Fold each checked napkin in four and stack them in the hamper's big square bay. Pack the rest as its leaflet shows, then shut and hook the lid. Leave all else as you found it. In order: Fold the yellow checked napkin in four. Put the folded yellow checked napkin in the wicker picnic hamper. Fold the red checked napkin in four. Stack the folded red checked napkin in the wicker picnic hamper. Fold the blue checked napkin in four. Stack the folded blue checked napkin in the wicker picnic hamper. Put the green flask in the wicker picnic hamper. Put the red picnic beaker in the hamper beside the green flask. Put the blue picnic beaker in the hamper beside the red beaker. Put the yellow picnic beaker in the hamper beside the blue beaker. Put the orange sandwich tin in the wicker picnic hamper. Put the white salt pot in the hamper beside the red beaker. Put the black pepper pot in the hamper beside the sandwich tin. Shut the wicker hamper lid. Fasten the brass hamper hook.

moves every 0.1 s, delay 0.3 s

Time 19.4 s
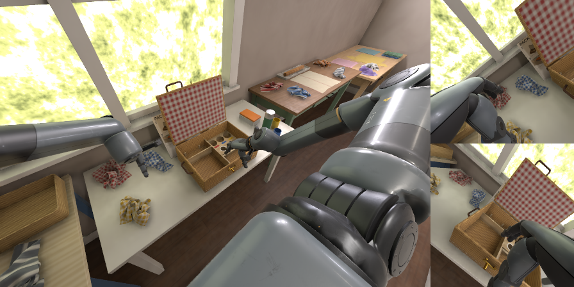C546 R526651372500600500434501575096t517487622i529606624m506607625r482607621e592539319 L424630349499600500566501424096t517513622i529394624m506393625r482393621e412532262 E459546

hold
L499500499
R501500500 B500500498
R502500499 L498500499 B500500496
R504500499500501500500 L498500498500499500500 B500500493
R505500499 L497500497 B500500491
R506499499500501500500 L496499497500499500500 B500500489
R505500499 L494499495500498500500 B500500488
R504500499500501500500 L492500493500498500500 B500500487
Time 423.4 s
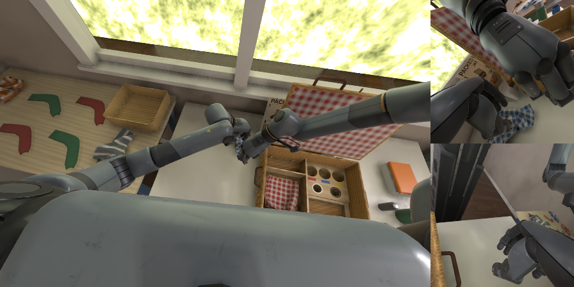C563 R536660314500600500407500462026t517526623i525568625m506568625r487540567e603545295 L527660341500600500407500462025t516474624i525432625m506432625r487459567e430610284 E506563

R497498501500507500500t500498500i500501500m500502500 L492497501500497499500i500499500m500499500
R495497501500514500500 L485495501499494499500
R495497500500517500500i500501500 L482495500499493499500
R495497501500517500500 L482494500499493498500
R495497502500516500500 L481495500499493498500
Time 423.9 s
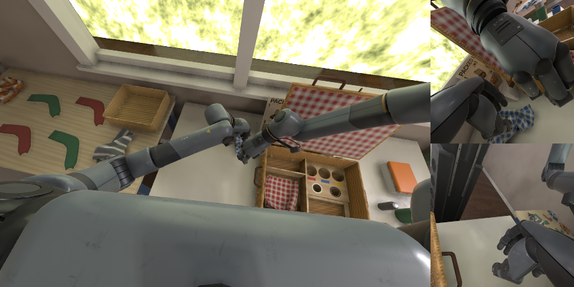C563 R536660314500600500407500463026t517526623i525568625m506568625r487540567e604544295 L527660340500600500408500462025t516474624i525432625m506432625r487459567e429611283 E506563

R496498503500516500500 L481495500499494499500
R496498502500517500500 L481496499499494499500
R497499502501517500500 L482496499499493499500
R497499503501516500500 L481496498499493499500
R498499503500516500500 L481495498499493498500
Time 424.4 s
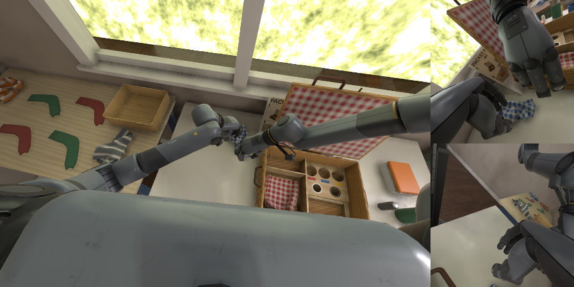C563 R533659315500600500400500497029t517524623i526569625m506570625r487540567e608545291 L516657341504600498414502449026t516475624i525431625m506431625r487459567e421611277 E506563

R498499503500517501500 L480496497499493498500
R498500503500517500500 L480496497499494499500
R499500503501516500500 L480497497499494499500
R499500503501516500500 L480497498499493499500
R500500504500517500500 L480497497499493499500
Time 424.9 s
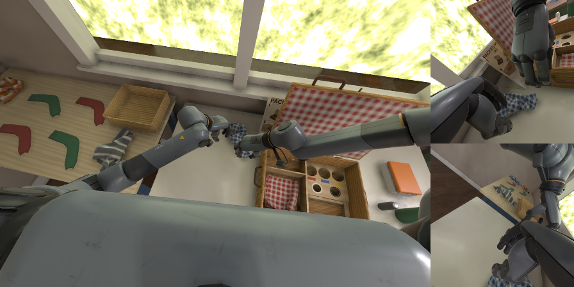C563 R532658317500600500404500529029t517524623i526569625m506570625r487540567e612548286 L506655340507600497422504438026t516475624i525431625m506431625r487459567e414611269 E506563

R500500504500516500500 L480497497499493498500
R501501504501516500500 L479498496499492497500
R501501505501517499500 L478498496499490495500
R502502506501517499500 L477498495498489495500
R502504507501516499500 L476498494498489495500
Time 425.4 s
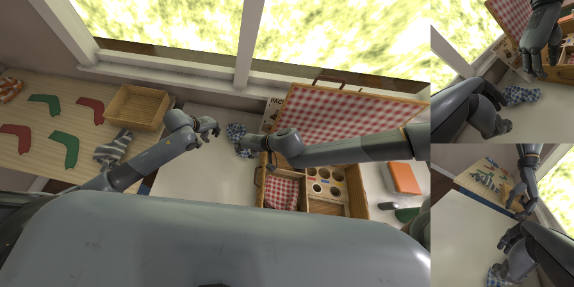C563 R532658319500600500418500558029t517524623i526569625m506570625r487540567e615553281 L495653338511599497431505428026t516475624i525431625m506431625r487459567e408610261 E506563

R502506508501516499500 L476498494499490495500
R503507510501516499500e496511503 L476498493498490495500
R504508510501517499500 L475498492498489495500
R504508510501517499500 L475498492499489494500
R505509510501516499500 L476499491498490494500
